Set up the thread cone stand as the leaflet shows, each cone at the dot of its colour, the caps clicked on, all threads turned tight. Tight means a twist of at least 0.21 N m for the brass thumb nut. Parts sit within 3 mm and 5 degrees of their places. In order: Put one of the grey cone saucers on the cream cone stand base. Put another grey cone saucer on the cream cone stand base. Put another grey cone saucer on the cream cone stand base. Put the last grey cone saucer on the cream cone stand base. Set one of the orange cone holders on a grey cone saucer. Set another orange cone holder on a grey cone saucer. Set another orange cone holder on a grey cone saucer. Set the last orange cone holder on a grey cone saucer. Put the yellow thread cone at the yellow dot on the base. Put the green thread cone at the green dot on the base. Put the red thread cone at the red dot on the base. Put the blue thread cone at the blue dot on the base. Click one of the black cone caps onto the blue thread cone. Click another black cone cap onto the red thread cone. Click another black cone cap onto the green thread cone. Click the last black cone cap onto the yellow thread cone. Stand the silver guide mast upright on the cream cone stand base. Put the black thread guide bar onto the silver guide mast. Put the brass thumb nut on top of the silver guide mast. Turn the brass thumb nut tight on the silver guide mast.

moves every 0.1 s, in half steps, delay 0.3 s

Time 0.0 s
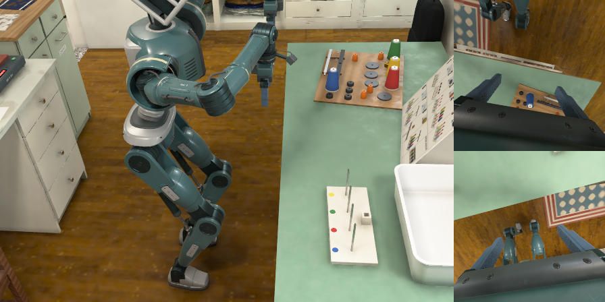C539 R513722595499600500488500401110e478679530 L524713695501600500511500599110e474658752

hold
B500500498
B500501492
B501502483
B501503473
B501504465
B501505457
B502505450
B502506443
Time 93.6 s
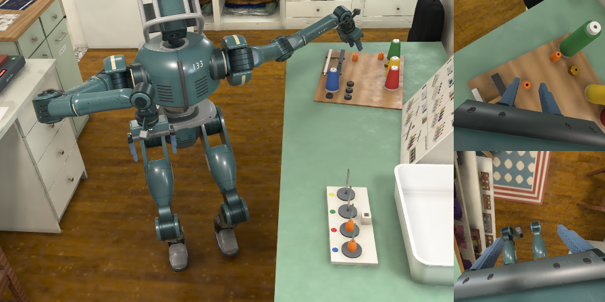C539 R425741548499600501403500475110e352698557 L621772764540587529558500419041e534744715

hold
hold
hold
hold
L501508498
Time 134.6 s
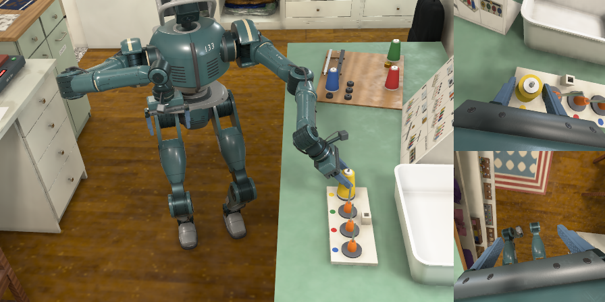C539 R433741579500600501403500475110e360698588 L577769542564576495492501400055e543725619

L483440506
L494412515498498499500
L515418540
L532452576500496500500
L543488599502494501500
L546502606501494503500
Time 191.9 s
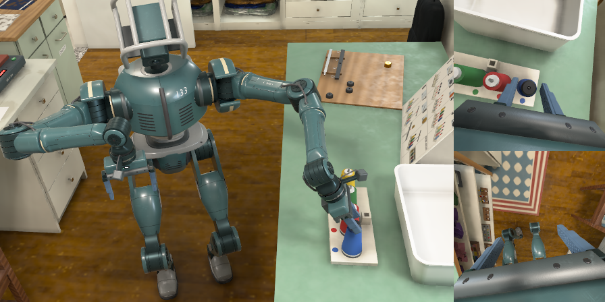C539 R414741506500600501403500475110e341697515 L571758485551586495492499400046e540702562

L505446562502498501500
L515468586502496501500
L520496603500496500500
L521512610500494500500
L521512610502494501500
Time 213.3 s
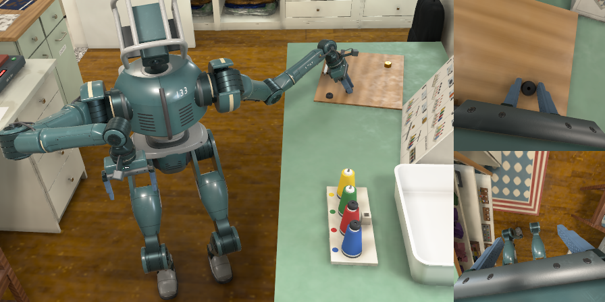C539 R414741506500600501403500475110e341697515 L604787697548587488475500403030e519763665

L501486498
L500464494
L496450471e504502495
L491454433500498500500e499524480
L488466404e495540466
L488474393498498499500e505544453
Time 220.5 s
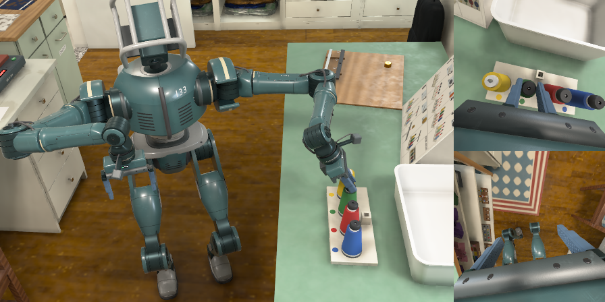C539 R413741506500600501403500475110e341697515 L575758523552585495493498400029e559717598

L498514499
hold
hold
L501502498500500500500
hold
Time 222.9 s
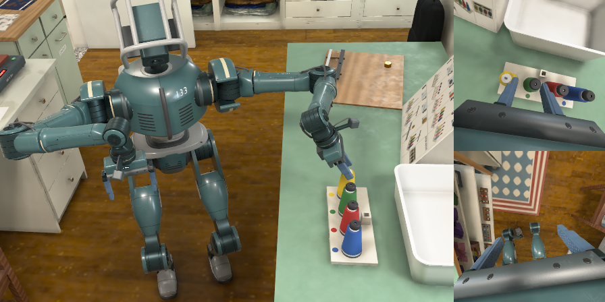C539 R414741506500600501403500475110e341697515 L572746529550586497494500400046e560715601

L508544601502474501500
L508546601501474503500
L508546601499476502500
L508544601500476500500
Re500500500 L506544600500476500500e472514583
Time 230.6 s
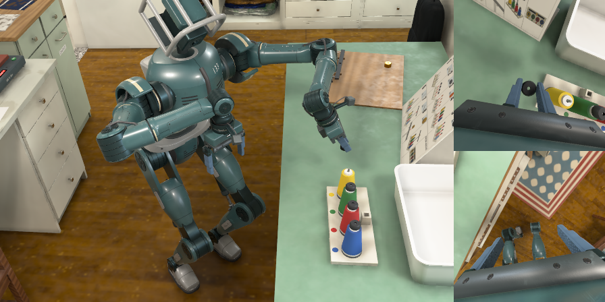C539 R480741534499600501426500433110e411697509 L577754563550587503506500400029e565708637

L498500446498512499500
L501504475
L501502492
hold
hold
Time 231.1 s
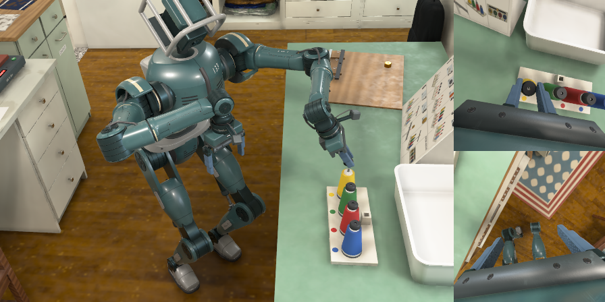C539 R480741534499600501426500433110e411697509 L576752542550587496492500400029e557707619

L503510499
L504520499
L503522499
L502518501
L500518500
L500520500
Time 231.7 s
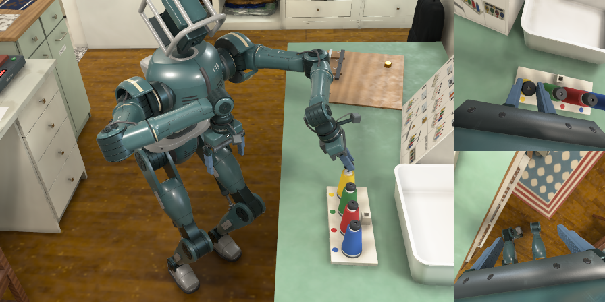C539 R480741534499600501426500433110e411697509 L577754541550587496492500400029e557708618

L500520500
L500520500
L500522500
L500530500
L500536500
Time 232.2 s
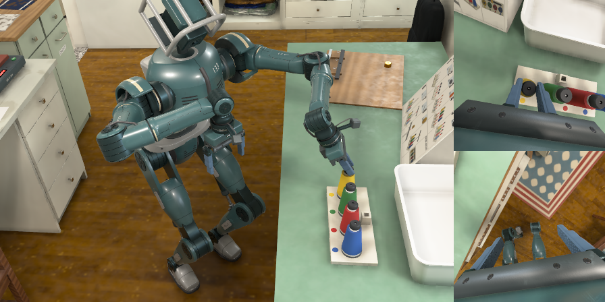C539 R480741534499600501426500433110e411697509 L577758541550587495492499400029e557711618

L500540500
L500534500503502503500
L500528500
L500520500
L500514500
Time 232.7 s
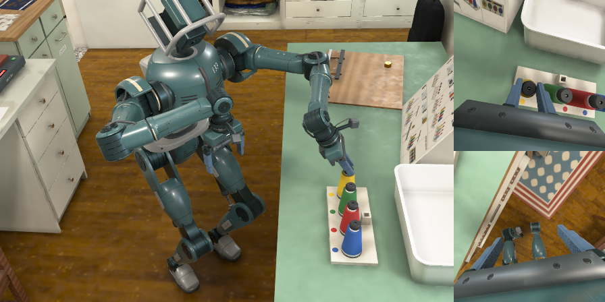C539 R479741535499600500426500433110e411697509 L577759541552585495492499400029e557711618

hold
hold
L501502498500500500500
hold
hold
hold
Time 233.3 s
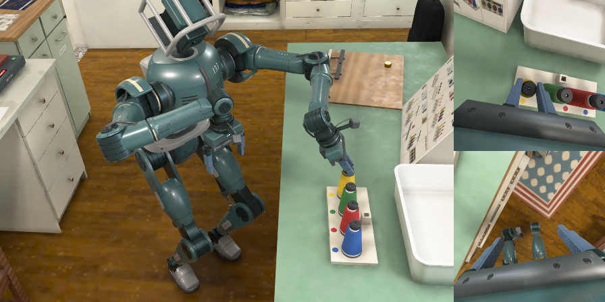C539 R479741534499600501426500433110e410697509 L577759541551586495491499400029e557711618

L500500500
hold
hold
hold
L500500500500500500516
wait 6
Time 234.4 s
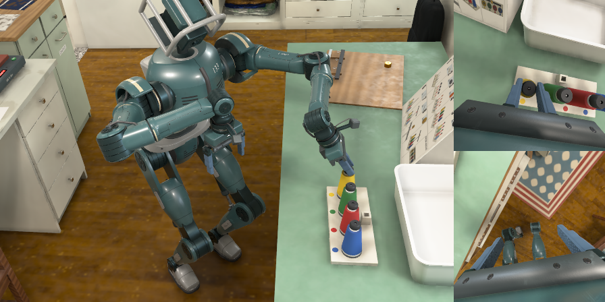C539 R480741534499600501426500433110e411697509 L577759541551586495491499400029e557711618

hold
L498498499
L489486502501500503500
L479470511501502503500
L485450535503506503500
L499444561505510504500
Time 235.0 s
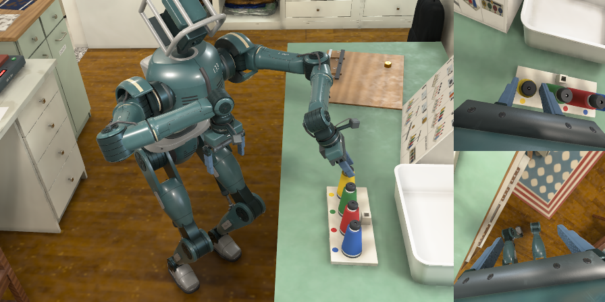C539 R480741534499600501426500433110e411697509 L577758542551586495491499400045e557711618

L507468586507516505500
L507498603509522505500
L509512610512524509500
L508514612512526509500
L508514612512526509500
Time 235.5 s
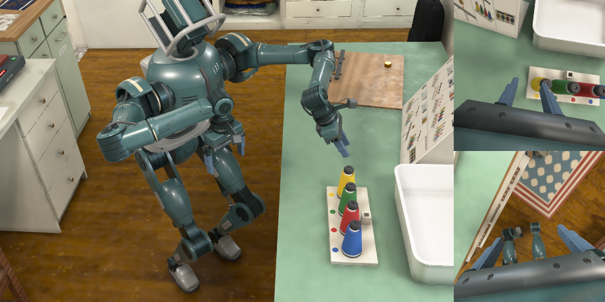C539 R480741534499600501426500433110e411697509 L575748556548588494482503402045e562706630

L508514612512526509500
L508514612512526509500
L507514609510526508500
L507512609510524508500
L507512609512524509500
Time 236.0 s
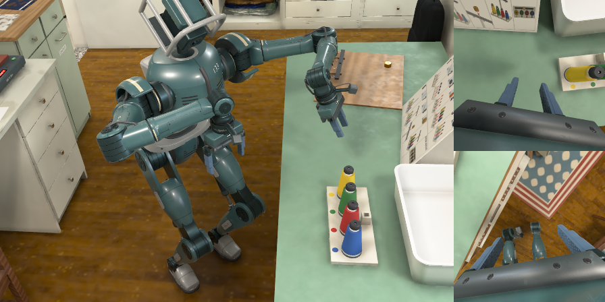C539 R480741534499600501426500433110e410697509 L577751585540591492459510409045e569709659

L509512610512526509500
L508512612510526508500
L506512611511526506500
L507512609511526506500
L509512610512526509500
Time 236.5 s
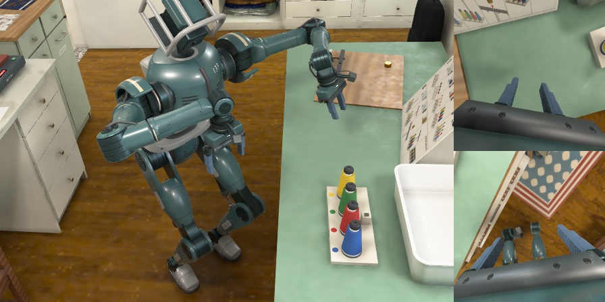C539 R480741534499600501426500433110e410697509 L579755614532594492438514423045e563714689

L509512610512524509500
L508512612510526508500e428526569
L507510609511526506500e429530559
L508510607511526506500
L509510610510526508500
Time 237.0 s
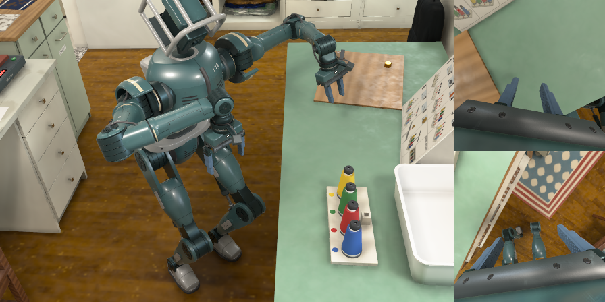C539 R480741534499600501426500433110e410697509 L581758643524597494421516440045e547720714

L509512610510526508500
L510512612511526506500e440514529
L511512610511526506500e447512523
L510510612511526506500e447508521
L508512612512526507500e455488518
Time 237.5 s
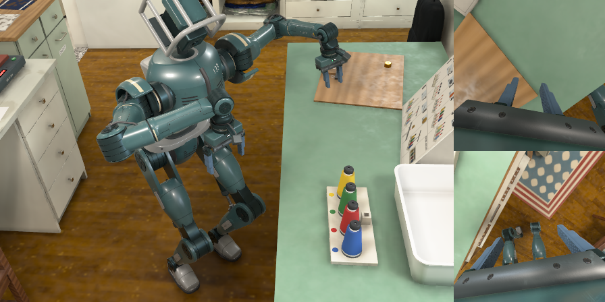C539 R480741534499600501426500433110e411698509 L583761672517599497409515462045e528726728

L509512610512526507500e458480516
L509510610511526506500
L510510612510526508500
L510512612510526508500
L511510610511528506500
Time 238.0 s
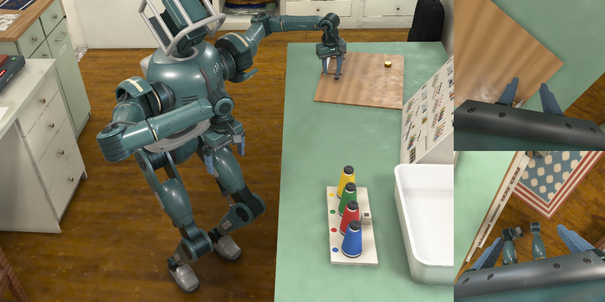C539 R480741534499600501426500433110e411697509 L585763702511599504402511485045e515725733

L509510610511526506500e490494503
L510510612511526506500e500498500
L510510612511526506500e504492499
L510512602511526506500e511490498
L507520575509518503500
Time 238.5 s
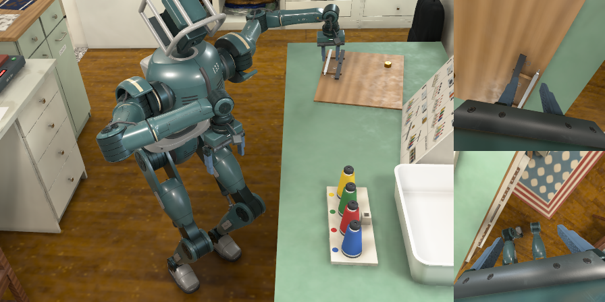C539 R479741534499600501425500433110e410697509 L587766731506599510401505509045e510722735

L505524544506512502500
L504518518
hold
hold
hold
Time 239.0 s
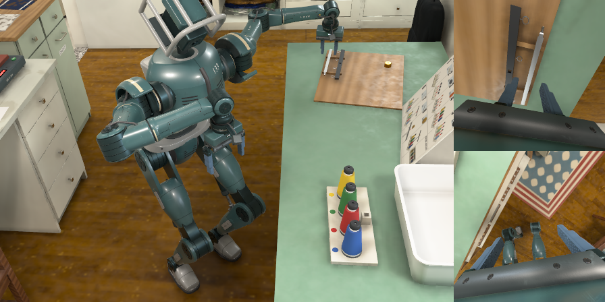C539 R480741534499600501426500433110e411697509 L588771752504599516403500526045e512721735

hold
L499508502507500498500
L499516504514500497500
L498526506524500494500
L497534508529500491500
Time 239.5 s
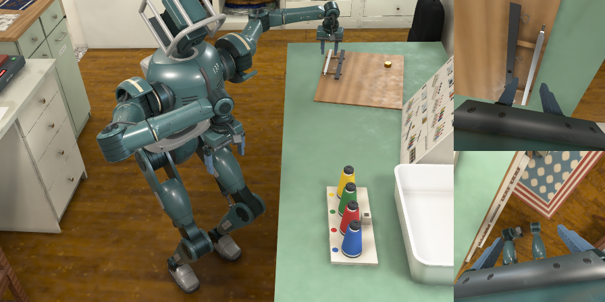C539 R480741534499600501426500433110e411697509 L589771752505599517403500526045e512721735

Re498500499 L499538508531500490500e486502503
L499538508533500491500e496504501
L502536507533500491500
L500532506531500492500
L501526504524500494500
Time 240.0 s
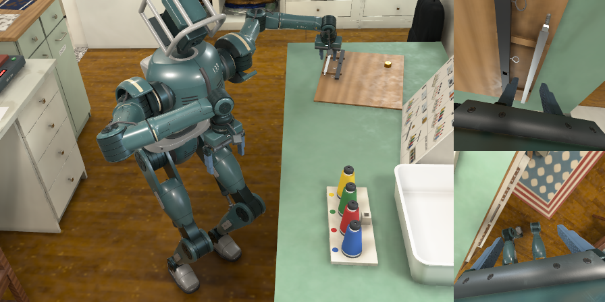C539 R480741534499600501426500433110e411697509 L588779754511591540403500526045e509721735

L501518503517500495500
L502508501508500496500
L500504500
L500504500500500500500
hold
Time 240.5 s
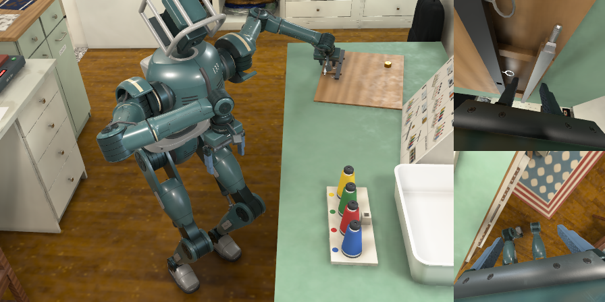C539 R480741534499600501426500433110e411697509 L589786755516579559403500525044e510720735

hold
L500504500499500502460
L500504500499500502460
L500504500499500502460
L497504501499500502467
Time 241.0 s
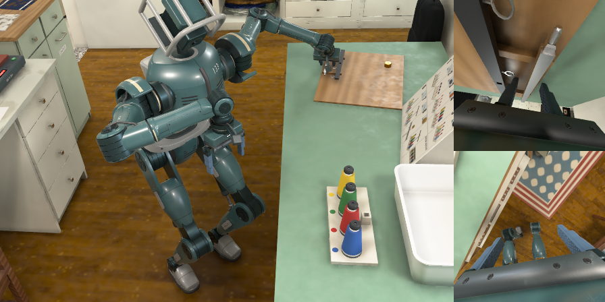C539 R479741534499600501426500433110e411697509 L589786755516579560403501525045e510720735

L497504503
hold
hold
hold
L497500501
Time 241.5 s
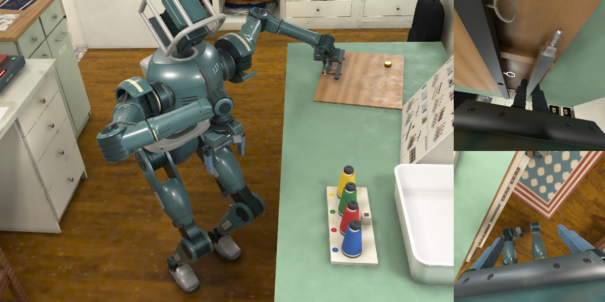C539 R480741534499600501425500433110e411697509 L589786754517579560403501526012e510720735

L496484494497500503500
L497464478495498502500e495496502
L499460440489498502500e502500501
L498468406483498505500e511504498
L497474386481498506500e525504494
L497476386479498505500e531506492
L497476386479498505500e533508491
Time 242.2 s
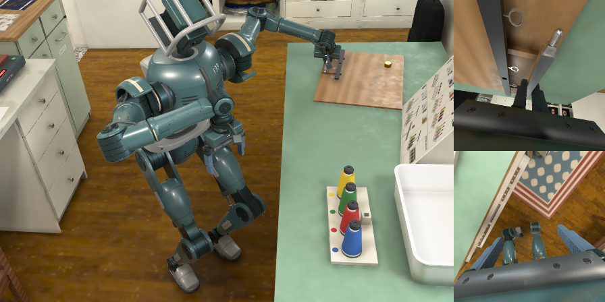C539 R480741534499600501426500433110e411697509 L588780749515581556403501525011e509720735

L496476383479498505500e542510485
L496476383479498505500e542510485
L498476384479498505500
L497476386479496505500e550492480
L497476386479496505500
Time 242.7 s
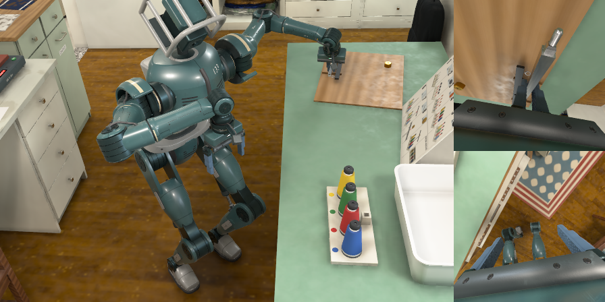C539 R480741534499600501426500433110e411698509 L588774719510591541403501523011e517721733

L496476383479498505500
L496476383479498505500
L497476386479498505500
L497474386479498505500
L498474384480498503500
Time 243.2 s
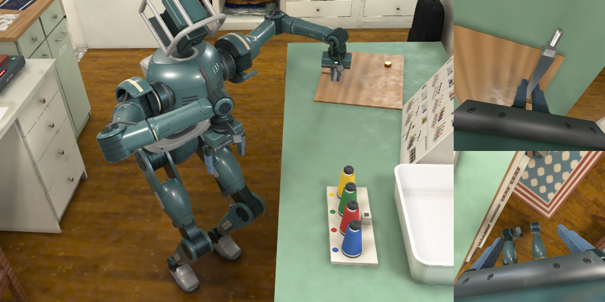C539 R480741534499600501426500433110e411697509 L587768688506597523402501521011e530721727

L498474384480498503500
L498474384479498505500
L498474384477498504500
L497474386478498503500
L497474386480498503500
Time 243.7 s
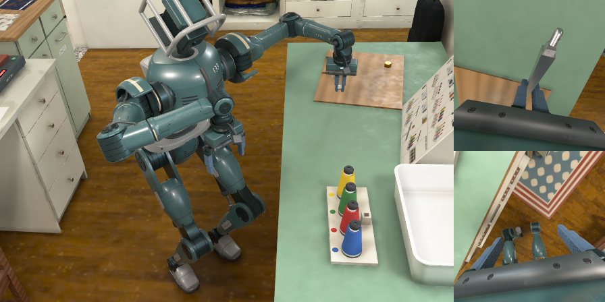C539 R480741534499600501426500433110e411697509 L586761658502600504402501519011e545720716

L498474384480498503500
L498474384478498503500
L497474386478498503500e533486438
L497472386478498503500e530480436
L498472384478496503500e529484434
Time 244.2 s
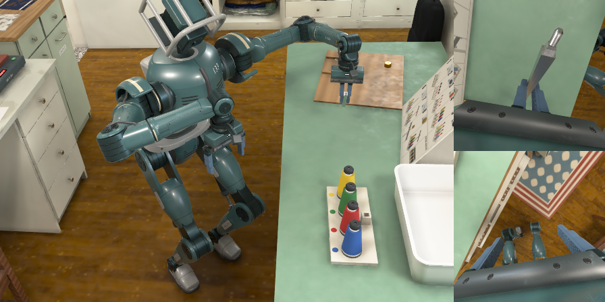C539 R480741534499600501426500433110e411697509 L586754627498599485401500517011e557718701

L498472384478496503500e526488429
L499474387478498503500
L499472387478498503500
L497472386478498503500
L497472386478498503500
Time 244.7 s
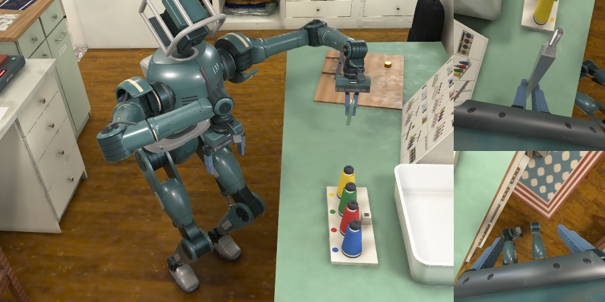C539 R480741534499600501426500433110e411697509 L585747597496594466401501514011e565714684

L500472385478498503500
L500470385478498503500
L500470385478498501500
L497470386478496501500
L499470387478496503500
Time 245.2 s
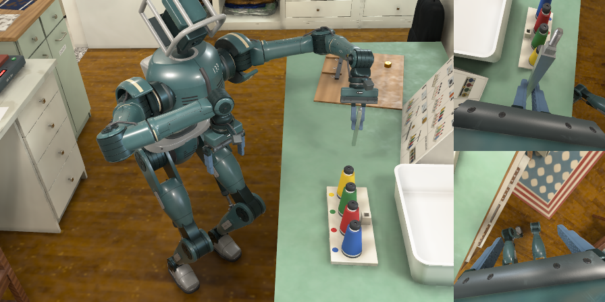C539 R480741534499600501426500433110e411697509 L585740566494585448401500513011e569712664

L500470385478498503500
L500470385478498501500
L499472387477496500500
L500480389478496501500
L502498401480498501500
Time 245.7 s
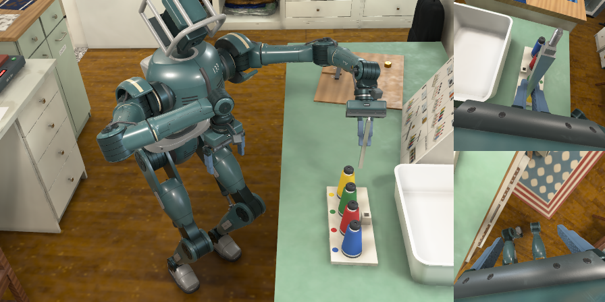C539 R480741534499600501426500433110e411697509 L584732536493574433401500511011e567712641

L502542437
L503584474
L504588495498500499500
L502566501
L499532502
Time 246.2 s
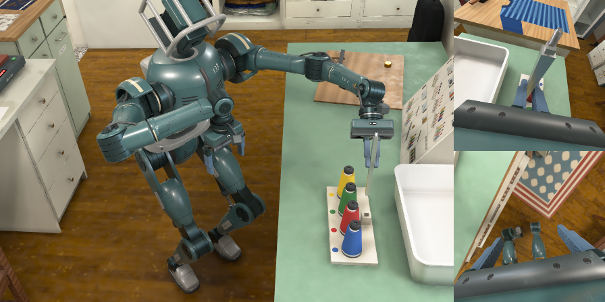C539 R479741534499600501426500433110e411697509 L583731510493562422400500509011e558714620

hold
hold
hold
L502502501
L505504504498498499500
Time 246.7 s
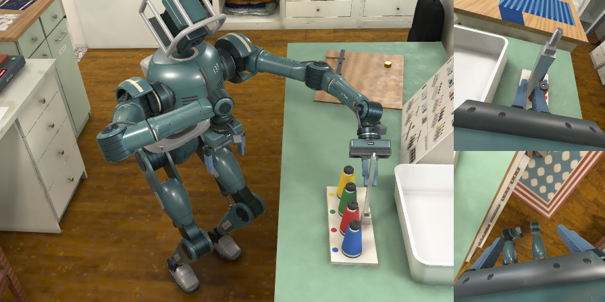C539 R480741534499600501426500433110e411697509 L584745509493561421400500509011e559722621

L506506507
L506508507497500501500
L505510504497500501500
L504510501
L500510500
L498510499
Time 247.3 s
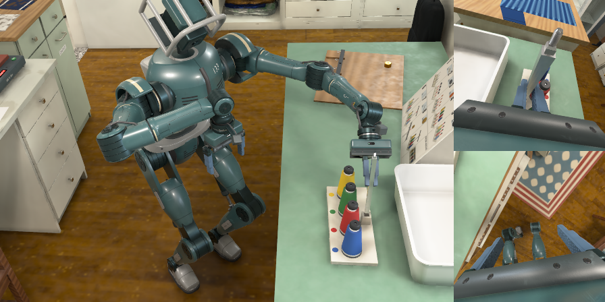C539 R480741534499600501426500433110e411697509 L585747510494561421400500508011e560723623

L500512500
L500512500
L500512500
L500512500
L502512501501500498500
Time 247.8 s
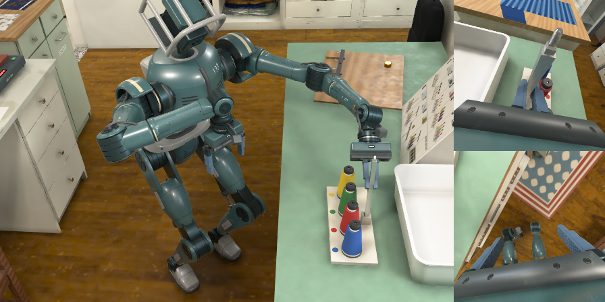C539 R480741534499600501426500433110e411697509 L585750511494560420400500508011e560725623

L502512501
L502512501
L502510501
L502512501
L502512501
